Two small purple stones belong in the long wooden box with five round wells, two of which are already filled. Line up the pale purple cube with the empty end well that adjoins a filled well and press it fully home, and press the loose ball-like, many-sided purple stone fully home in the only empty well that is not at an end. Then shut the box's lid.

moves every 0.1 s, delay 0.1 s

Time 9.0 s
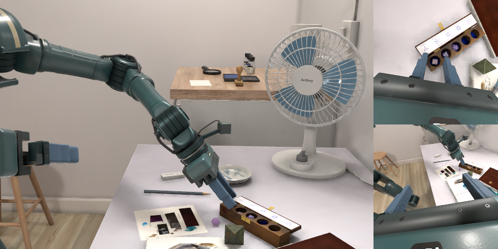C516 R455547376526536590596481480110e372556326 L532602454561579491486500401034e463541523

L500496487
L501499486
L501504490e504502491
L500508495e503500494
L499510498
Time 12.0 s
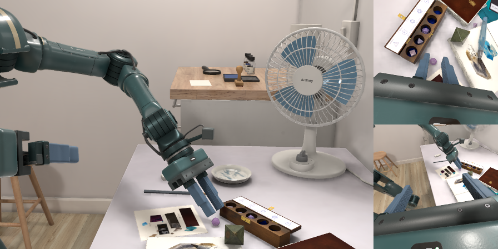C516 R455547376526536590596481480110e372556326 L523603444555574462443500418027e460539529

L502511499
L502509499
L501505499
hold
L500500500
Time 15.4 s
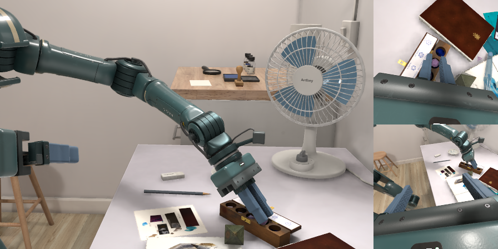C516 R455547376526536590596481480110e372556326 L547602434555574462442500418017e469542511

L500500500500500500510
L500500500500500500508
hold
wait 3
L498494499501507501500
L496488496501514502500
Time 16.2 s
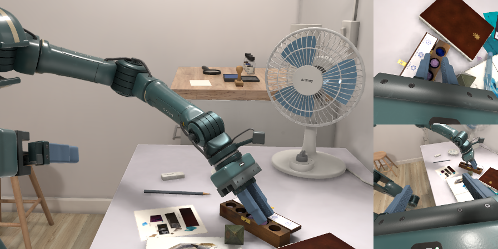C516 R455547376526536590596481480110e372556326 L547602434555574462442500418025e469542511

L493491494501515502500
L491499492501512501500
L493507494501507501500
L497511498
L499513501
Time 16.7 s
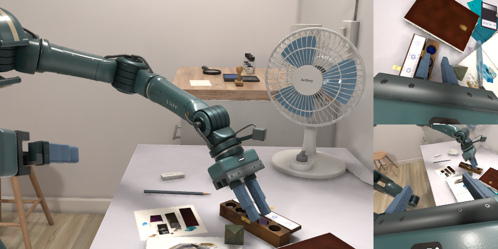C516 R455547376526536590596481480110e372556326 L543600431544577453427500432025e469541511

L498517502
L499520501e500503497
L499521501
L497523502
L497527503
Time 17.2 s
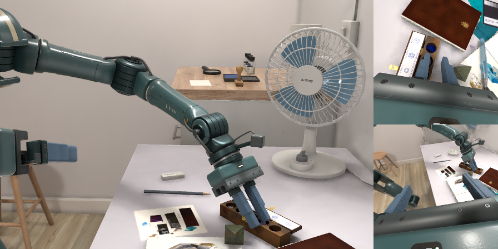C516 R455546376526535590596480480110e372556326 L543602431545575452426501432025e469541511

L497528503
hold
hold
L498517502502500505515
L499506502
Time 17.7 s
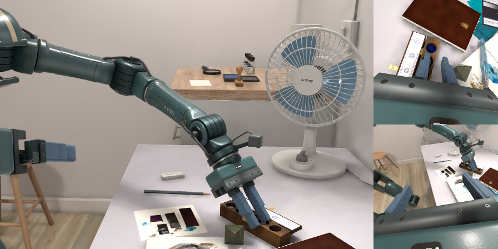C516 R454546376526535590596480480110e371556326 L543603431547574451426502432025e469542511

L501492505
L501480510500500505500
L499479517495501508500
L497491526491502512500
L498499531489503514500
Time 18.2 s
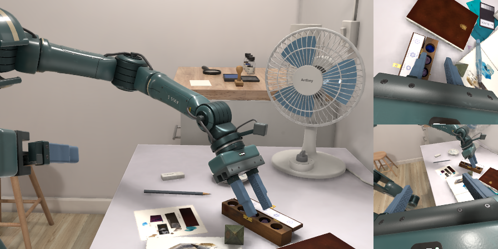C516 R455546376526535590596481480110e372556326 L543597435540577450426495433040e468539514

L498499531489503515500
L498498530489503515500
L498498529489504514500
L498499529488504514500
L498501528489503514500
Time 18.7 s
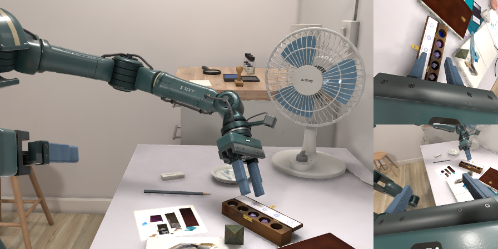C516 R455546376526536590596481480110e372556326 L542596452517573433429462441040e466541519

L498507520490502512500
L498513510492502510500
L496516502495502507500
L496514498498501504500
L495513497
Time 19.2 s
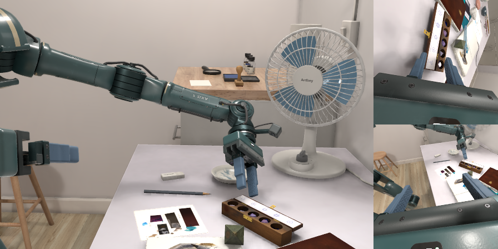C516 R455547376526536590596481480110e372556326 L540600460499562421436439453040e468546509

L494511496
L496507497
hold
hold
L500500500
L500501500499499500493
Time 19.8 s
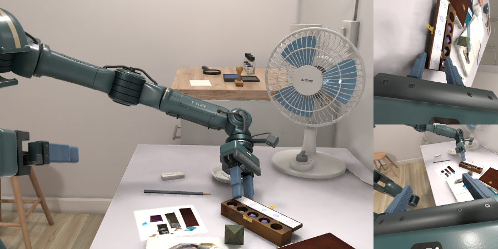C516 R455547376526536590596481480110e372556326 L538605459499562421437438453040e468548509

L500502501499498500500
L500503502500497500493
L500502501500497500493
L499502501500498500493
L498503499
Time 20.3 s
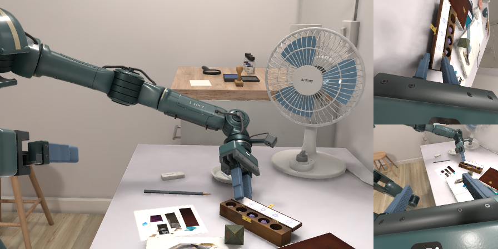C516 R455546376526536590596481480110e372556326 L538605459502561421439438451026e466548512

L497503499501501500493
hold
hold
hold
L498503499502500500490
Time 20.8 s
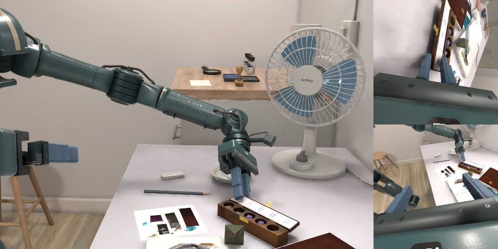C516 R455547376526536590596481480110e372556326 L538604459502560420439437451020e466548513

L498501499
L498502499502501500500
L499500500
L499498499501501500494
L499496500501500499500
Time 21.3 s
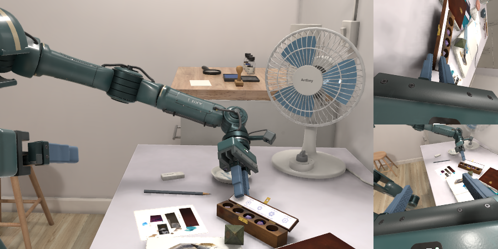C516 R455547376526536590596481480110e372556326 L537602459501561420439438451013e466547515

L499496500503500497500
L499496499505500495500
L499497499504500496500
hold
hold
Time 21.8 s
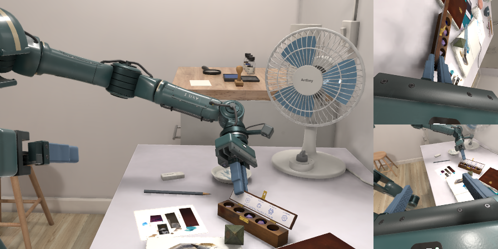C516 R455546376526536590596481480110e372556326 L537600458505564424436443448008e464545519

L500500500500500500506
hold
L499499500502500497500
L499498499507500492496
L498497499511500487500
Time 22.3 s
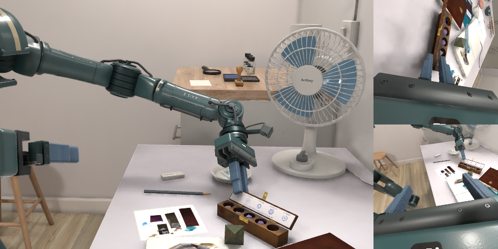C516 R455547376526536590596481480110e372556326 L537600458506565424435445448014e464545520

L497496498512500485500
L497497498511500485500
L497498498511500486500
L497499498512500486500
L497499498512500485500
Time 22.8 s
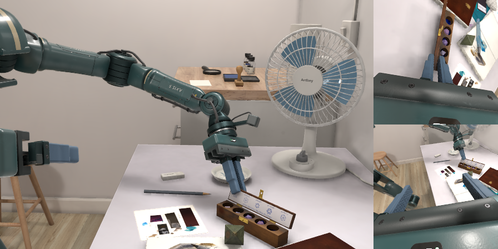C516 R455547376526536590596481480110e372556326 L536598457524576439425475439010e460538529

L497500498512500485500
L497500498512500486500
L497500498512500486500
L497500498512500485500
L498500498512500485500
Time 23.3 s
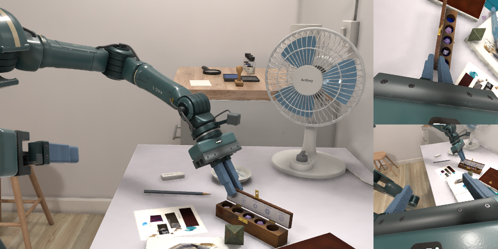C516 R455547376526536590596481480110e372556326 L534598456545578457422510438010e458535532

L498501498512500485500
L498501498512500485500
L497501498512500486500
L498500498509500488500
hold
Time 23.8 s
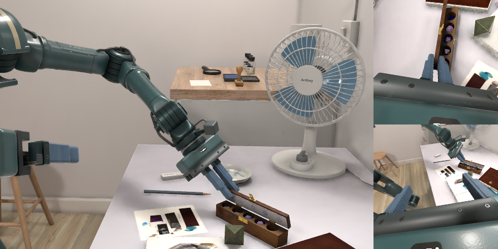C516 R455547376526536590596481480110e372556326 L532598455565571473429544444010e459537531

L501500500501500498500
hold
hold
L499500500500500500520
L496501498
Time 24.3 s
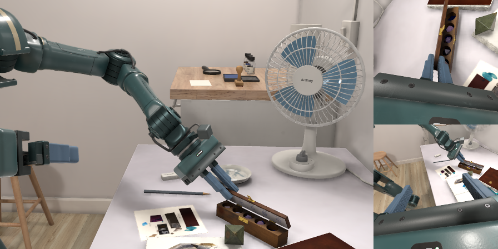C516 R455547376526536590596481480110e372556326 L532598454569568475432550446010e459538531

L493502495
L492503493
L492503493500499501500
L493498495499499501500
L493490495497499503500
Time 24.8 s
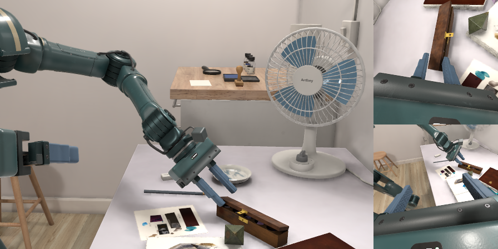C516 R455547376526536590596481480110e372556326 L529599452569568476432550446030e459539530

L492480497493498505500
L491472499490497507500
L489465503487497509500
L487462506486497510500
L488464508487497509500
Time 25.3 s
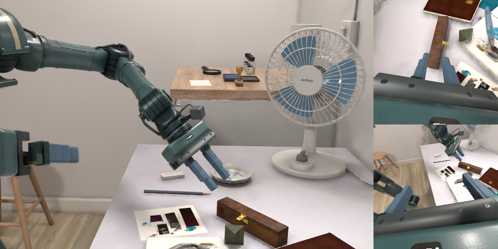C516 R455547376526535590596481480110e372556326 L524588451563571469431534437030e456534535

L489469507489497508500
L492477506491498506500
L494483504494499504500
L497491502497499503500
L499498501499500501500
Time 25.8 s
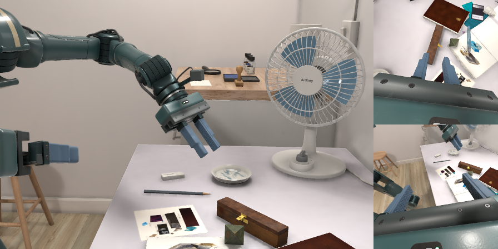C516 R455547376526536590596481480110e372556326 L519572455556571458431512429030e450526542

hold
hold
hold
hold
hold
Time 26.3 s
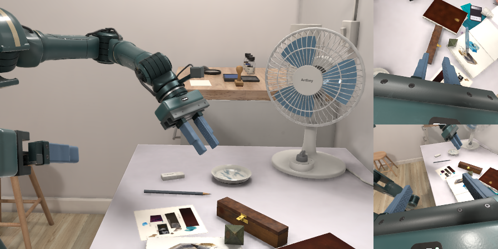C516 R455547376526536590596481480110e372556326 L519572455555571457431511429030e450526543

hold
hold
hold
hold
hold
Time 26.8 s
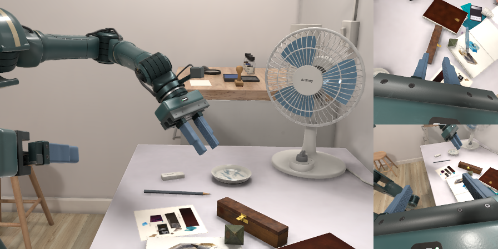C516 R455547376526536590596481480110e372556326 L519572455555572457431511429030e450526543

done
